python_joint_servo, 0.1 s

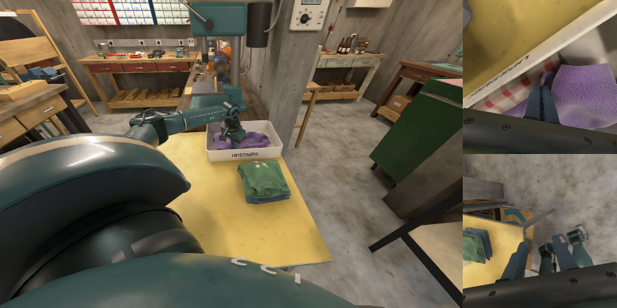R joints 71 76 -61 139 -89 78 85, 341 -211 1018, 23 29 -93, -35 -87 -36, 42. L joints 58 60 -62 72 -106 75 -169, 528 466 858, 16 1 -99, -4 100 0, 3. Torso joints 405. Base. Head 45 41. Camera 89 59 1341, 54 53 -66, 70 -71 0
right.servo_j([1.232, 1.324, -1.070, 2.431, -1.561, 1.369, 1.491])
right.gripper.move(0.042)
left.servo_j([1.009, 1.054, -1.089, 1.258, -1.854, 1.317, -2.943])
left.gripper.move(0.003)
torso.move(0.405)
base.move(0.000, 0.000, 0.000)
head.move(0.779, 0.720)

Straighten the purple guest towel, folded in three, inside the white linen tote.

left.servo_j([1.025, 1.054, -1.074, 1.256, -1.839, 1.332, -2.907])
left.gripper.move(0.000)
base.move(0.000, 0.000, -0.001)
